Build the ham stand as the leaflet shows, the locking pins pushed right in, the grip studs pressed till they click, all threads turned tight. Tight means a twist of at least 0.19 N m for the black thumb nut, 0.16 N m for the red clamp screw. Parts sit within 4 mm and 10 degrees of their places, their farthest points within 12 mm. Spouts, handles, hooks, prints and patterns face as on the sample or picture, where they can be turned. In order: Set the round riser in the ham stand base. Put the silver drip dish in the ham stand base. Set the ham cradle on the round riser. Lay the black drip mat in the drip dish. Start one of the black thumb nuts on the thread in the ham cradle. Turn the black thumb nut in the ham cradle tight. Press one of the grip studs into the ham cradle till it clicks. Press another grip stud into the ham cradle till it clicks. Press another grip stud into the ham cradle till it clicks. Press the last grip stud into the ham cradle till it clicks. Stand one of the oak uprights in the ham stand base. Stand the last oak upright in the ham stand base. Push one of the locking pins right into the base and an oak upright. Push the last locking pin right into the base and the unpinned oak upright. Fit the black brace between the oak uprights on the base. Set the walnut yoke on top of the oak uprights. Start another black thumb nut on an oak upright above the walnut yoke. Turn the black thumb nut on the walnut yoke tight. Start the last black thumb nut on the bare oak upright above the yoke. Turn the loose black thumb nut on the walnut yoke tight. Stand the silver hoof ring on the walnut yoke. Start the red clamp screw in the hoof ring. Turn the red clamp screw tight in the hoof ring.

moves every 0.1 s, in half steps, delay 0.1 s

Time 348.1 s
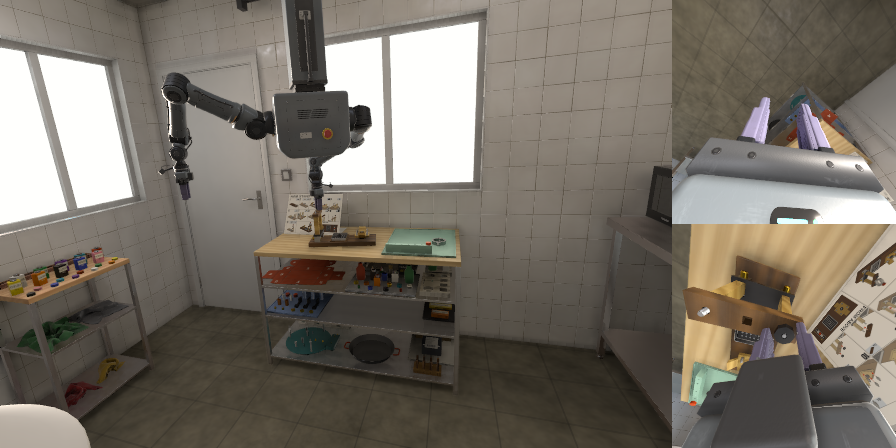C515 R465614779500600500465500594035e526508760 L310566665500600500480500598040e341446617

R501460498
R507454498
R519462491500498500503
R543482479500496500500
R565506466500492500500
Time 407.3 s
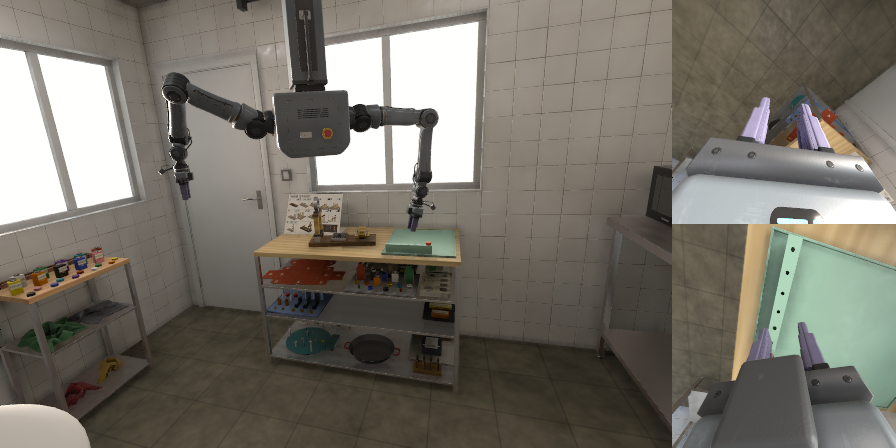C515 R595635697481598502489496599040e612490694 L310566665500600500480500598040e341446617

R577524459497496474500
R551526472498498483500
R525526486500498492500
R507516496
R502506499499500498500
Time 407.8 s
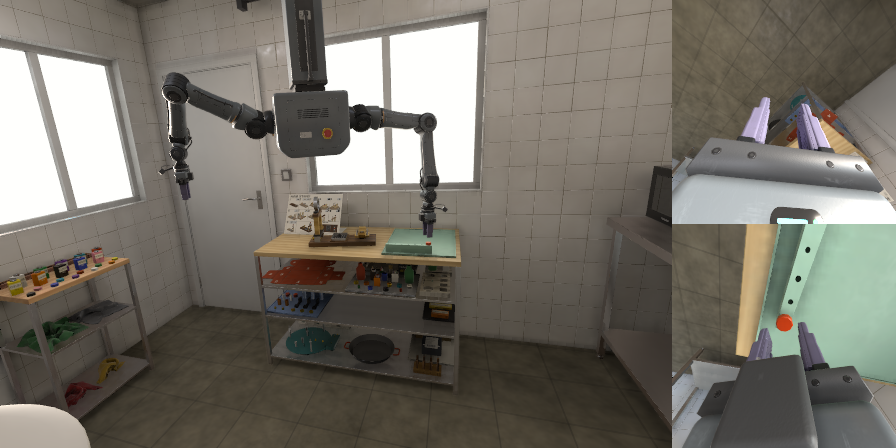C515 R613642687499600500484500599040e611497697 L310566665500600500480500598040e341446617

hold
R499500502
R499502502
R501510502500502500500
R503522503500504500500
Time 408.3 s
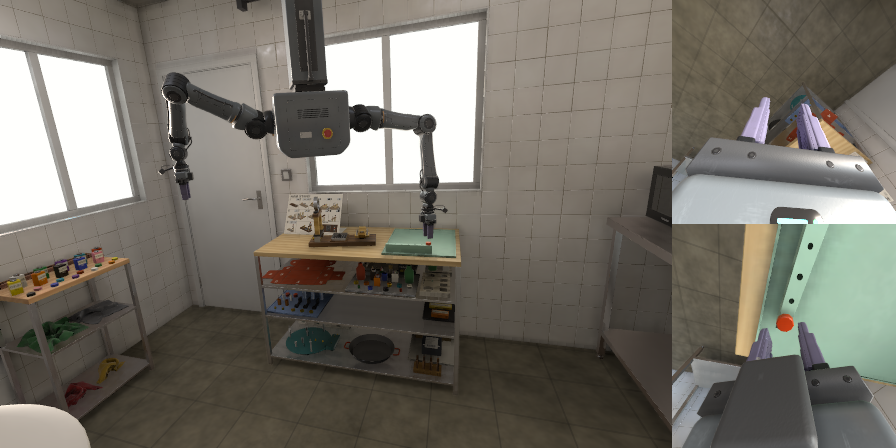C515 R613643687500600500484500599040e610498698 L310566665500600500480500598040e341446617

R501534502
R499540502e490542506
R501534498
R501524496500502500500
R499512502
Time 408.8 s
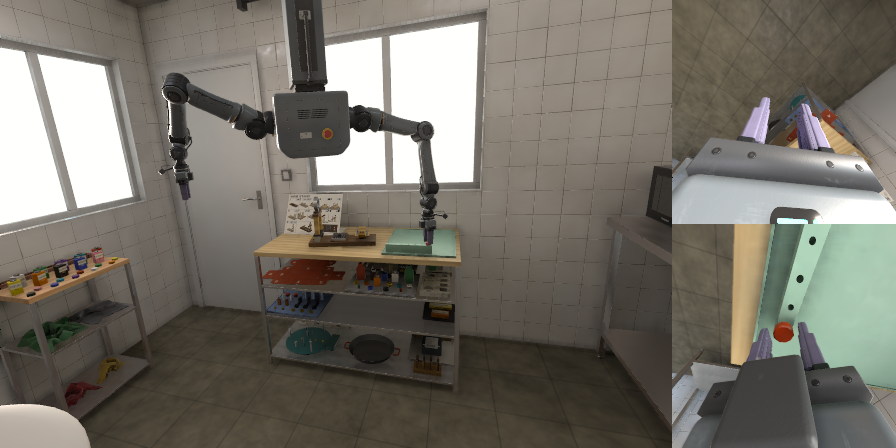C515 R613651687500600499486501599040e608507700 L310566665500600500480500598040e341447617

hold
hold
R500500500500500500460
hold
hold
hold
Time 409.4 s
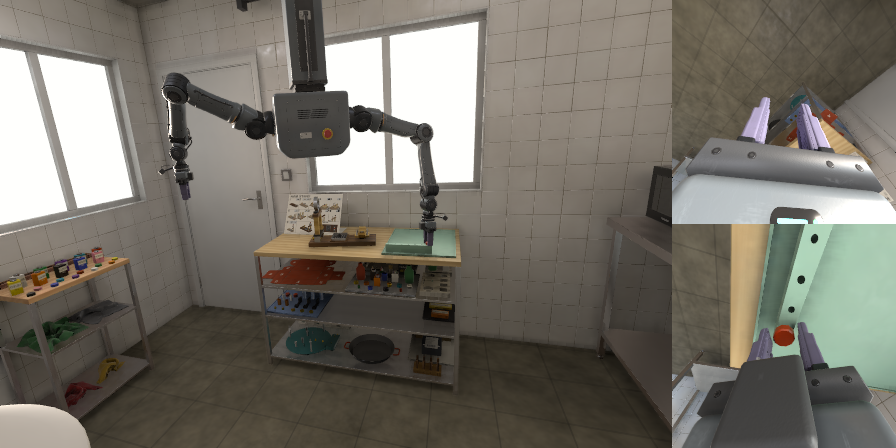C515 R613653688500600500487500599031e607508700 L310566665500600500480500598040e341446617

hold
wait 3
R500480500
R500458500
R501440502500498500500
R500428506500492500500
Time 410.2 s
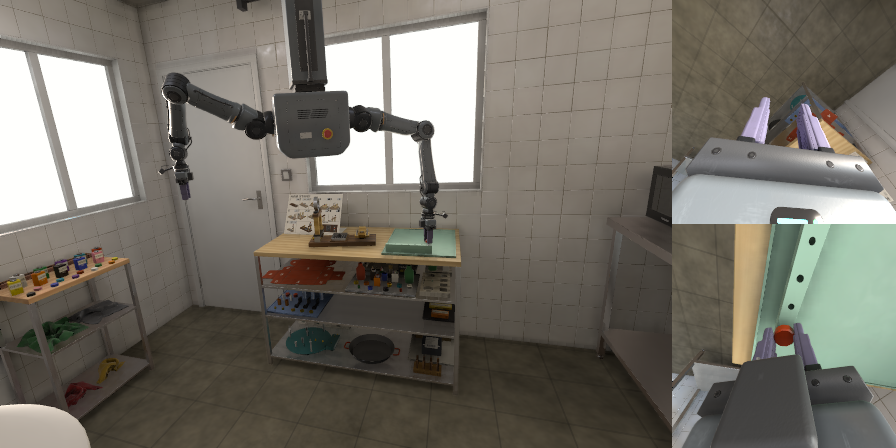C515 R613648688500600500487500599028e609504699 L310565665500600500480500598040e341446617

R501410521500474500500
R498396539500452500500
R497390549499440502500
R496392553499436502500
R497392555500432500500
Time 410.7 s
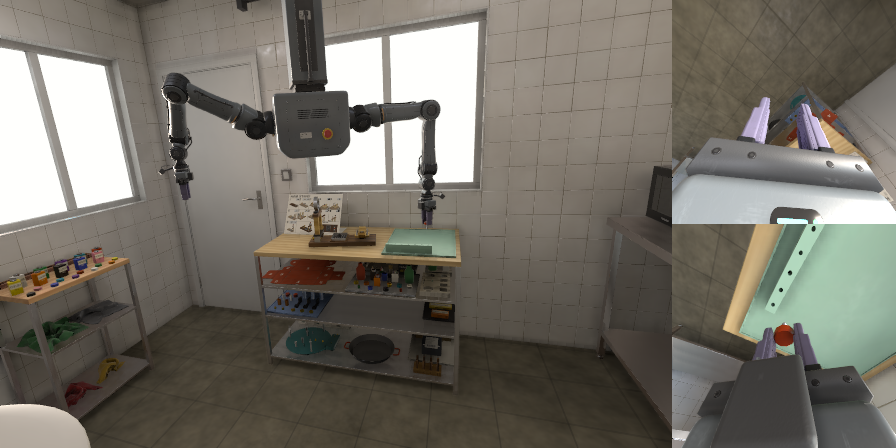C515 R613623695500600500457500590028e613478688 L310566665500600500480500598040e341446617

R496390555500432500500
R496390555499432502500
R497392555499432502500
R498400553500436500500
R498410547500442500500
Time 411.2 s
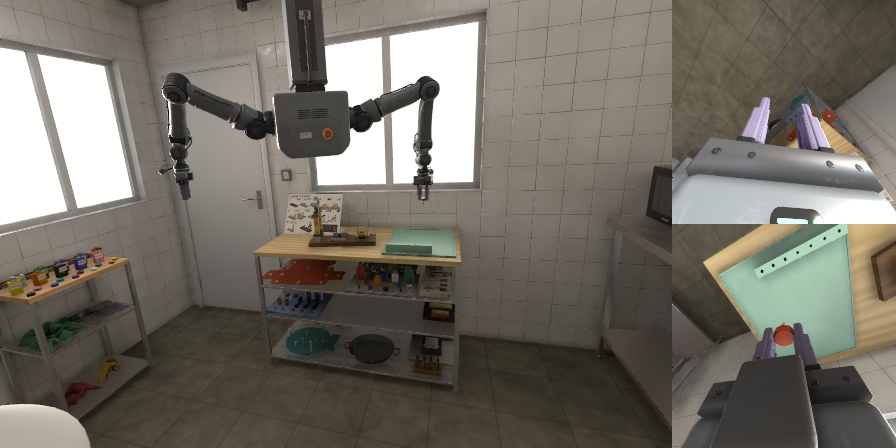C515 R612593710500600500411500546028e608454678 L310566665500600500480500598040e341446617

R497432534499456502500
R498456522498472499500
R499478512500486500500
hold
hold
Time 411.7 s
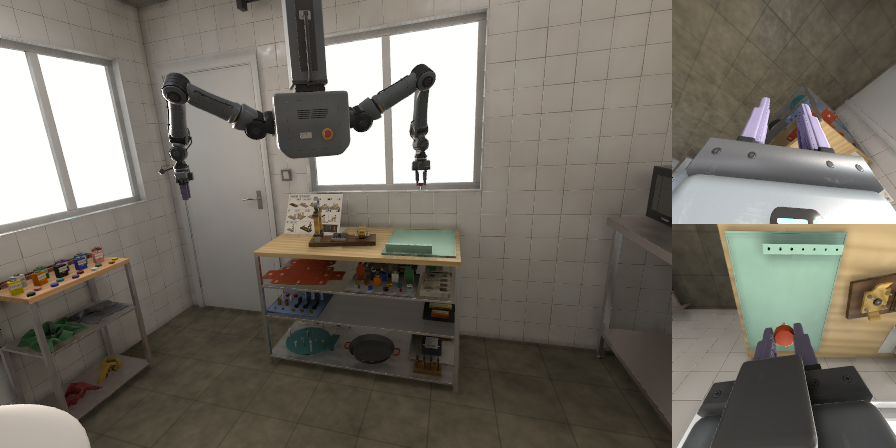C515 R611576718500600500401500512028e603444677 L310566665500600500480500598040e341446617

hold
hold
B502505503
B504513509
B507522517
B510531523
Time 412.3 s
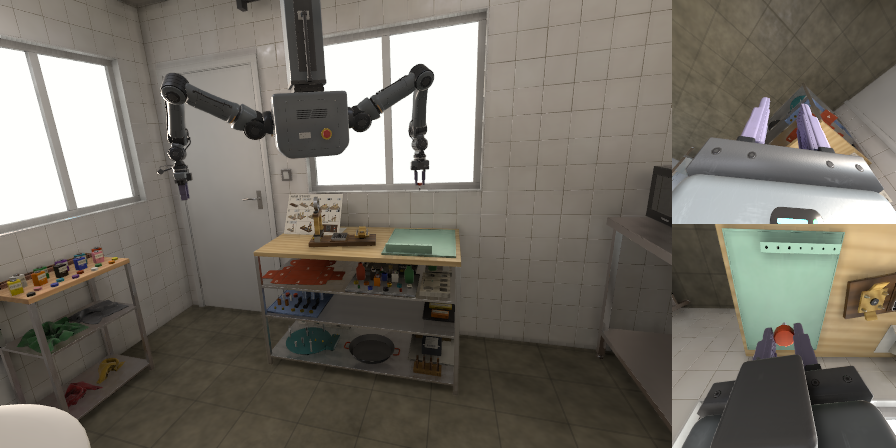C515 R608576720500600500401500511028e600444678 L308566664500600500479500598040e339446616

B512540529
B514547534
B515552539
R499500502 B517558542
B518562545
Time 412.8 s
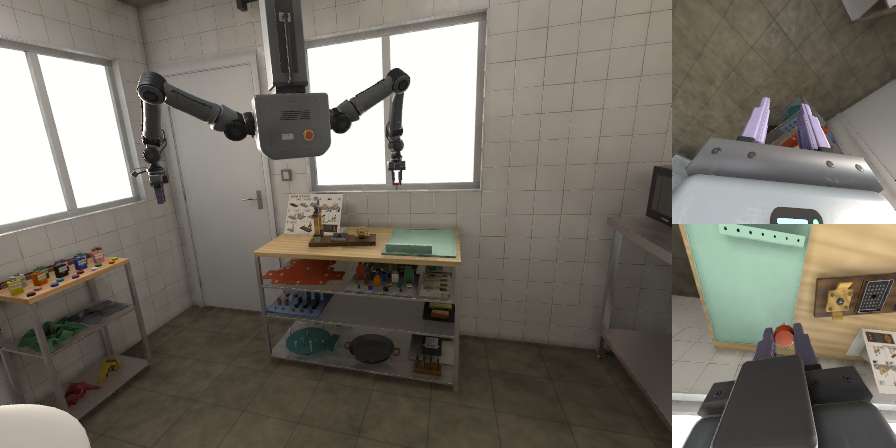C515 R576576737500600500400500500028e574444695 L285566646500600500467500595040e321446602

B518564547
B518565548
B518565548
B518564547
B518561545
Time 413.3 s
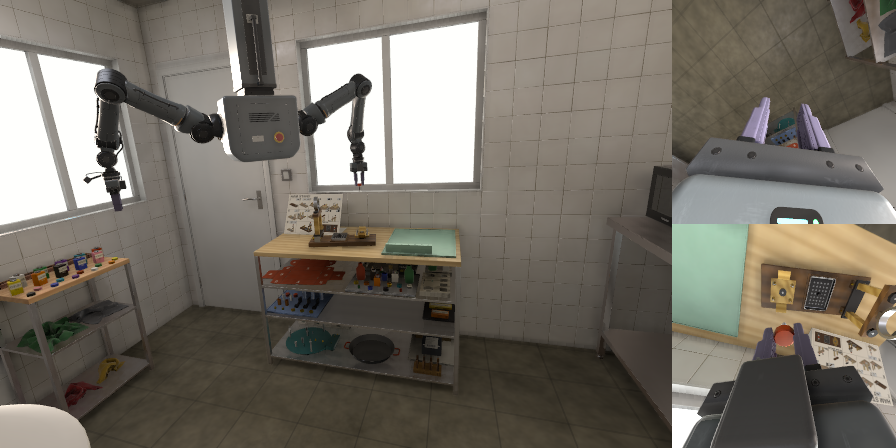C515 R523576756500600500402500482028e528444713 L253565614500600500451500587040e297446577

B517557541
B515551537
B513545533
B511537528
B509529522
